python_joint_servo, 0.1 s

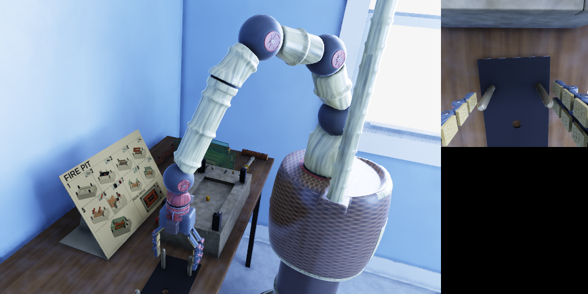R joints -54 30 38 88 1 24 -48, 352 443 57, 0 0 -100, -98 -20 0, 112. Torso joints 283. Base. Camera -61 1086 793, 38 -82 -43, -89 -45 8
arm.servo_j([-0.940, 0.524, 0.664, 1.533, 0.011, 0.413, -0.838])
arm.gripper.move(0.112)
torso.move(0.283)
base.move(0.000, 0.000, 0.000)

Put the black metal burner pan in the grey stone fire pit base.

arm.servo_j([-0.945, 0.576, 0.680, 1.503, -0.009, 0.372, -0.816])
arm.gripper.move(0.108)
